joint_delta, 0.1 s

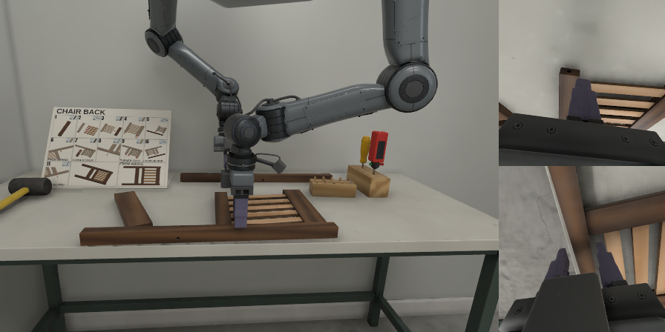R joints 13 16 -109 97 -30 -76 17, -31 1 55, 0 0 -100, 86 51 0, 44. L joints 50 41 -109 102 -50 -23 -6, 213 167 79, -22 -13 -97, 51 -86 0, 0. Torso joints 655. Base. Camera -615 -281 349, 88 40 -25, 42 -91 4

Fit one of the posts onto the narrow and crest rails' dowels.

R496502505506496493499500 L500500500500499500501500 B500500500
